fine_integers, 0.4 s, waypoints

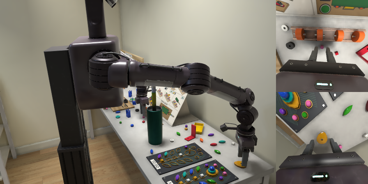R 624 -190 835, 0 0 -100, 31 95 0, 55. L 276 381 836, 0 0 -100, 21 -98 0, 28. Base. Camera 96 -957 1460, 11 94 -33, 99 -13 -5
62392,-18971,83512,4874,31031,-37,5464,27646,38101,83577,31210,3240,32,2798,0,0,0

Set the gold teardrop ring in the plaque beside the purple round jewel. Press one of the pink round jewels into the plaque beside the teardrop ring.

62394,-18924,81600,5057,30992,-44,1464,27796,38122,81788,31289,3263,-4,0,4,10,1
